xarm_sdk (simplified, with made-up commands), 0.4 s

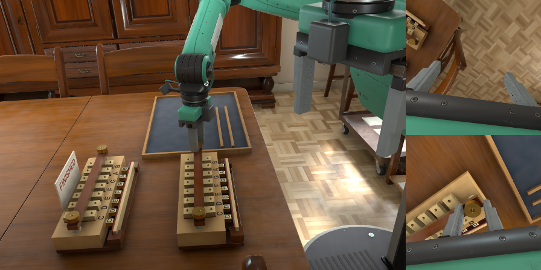R 587 -104 91, 1 0 -100, -52 -85 -1, 35. L 483 400 388, 0 -1 -100, -33 94 0, 110. Base. Camera 685 733 576, -12 -87 -48, -98 17 -6
right.set_servo_cartesian([587.0, -104.4, 91.3, -179.7, -0.2, -31.6])
right.set_gripper_position(267)
left.set_servo_cartesian([483.5, 399.9, 387.5, -179.8, -0.2, -160.5])
left.set_gripper_position(850)
base.move(0.0, 0.0, 0.0)

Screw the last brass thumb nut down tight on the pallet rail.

right.set_servo_cartesian([587.6, -104.3, 91.3, -179.9, -0.6, 17.7])
left.set_servo_cartesian([483.3, 399.9, 387.6, -179.8, -0.2, -160.5])
base.move(0.1, -0.2, 0.0)
